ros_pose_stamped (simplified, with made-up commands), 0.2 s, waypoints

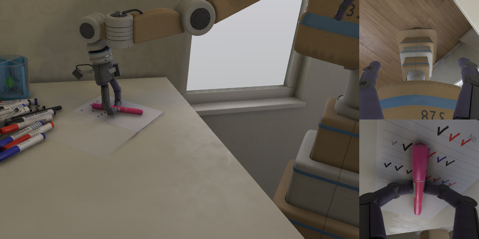R 352 -606 4, -8 25 -96, -95 -31 0, 11, tips 0 -15 130, 0 13 130. L 282 -34 344, 0 0 -100, 0 -100 0, 126, tips 0 75 146, 0 -74 147. Camera 1169 -72 482, -82 -35 -45, -42 90 9
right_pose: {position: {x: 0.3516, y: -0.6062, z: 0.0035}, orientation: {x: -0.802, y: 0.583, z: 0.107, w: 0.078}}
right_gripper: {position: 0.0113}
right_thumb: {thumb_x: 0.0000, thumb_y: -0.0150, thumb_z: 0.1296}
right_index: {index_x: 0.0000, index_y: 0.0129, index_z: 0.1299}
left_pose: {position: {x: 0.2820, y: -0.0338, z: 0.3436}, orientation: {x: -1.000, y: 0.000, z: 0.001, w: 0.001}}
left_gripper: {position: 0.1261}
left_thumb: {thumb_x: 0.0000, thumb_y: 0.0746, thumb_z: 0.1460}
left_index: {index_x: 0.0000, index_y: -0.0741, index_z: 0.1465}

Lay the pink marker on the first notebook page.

right_pose: {position: {x: 0.3516, y: -0.6063, z: 0.0025}, orientation: {x: -0.802, y: 0.583, z: 0.107, w: 0.078}}
right_gripper: {position: 0.0000}
right_thumb: {thumb_x: 0.0000, thumb_y: -0.0108, thumb_z: 0.1273}
right_index: {index_x: 0.0000, index_y: 0.0074, index_z: 0.1273}
left_pose: {position: {x: 0.2822, y: -0.0339, z: 0.3434}, orientation: {x: -1.000, y: 0.000, z: 0.002, w: 0.001}}
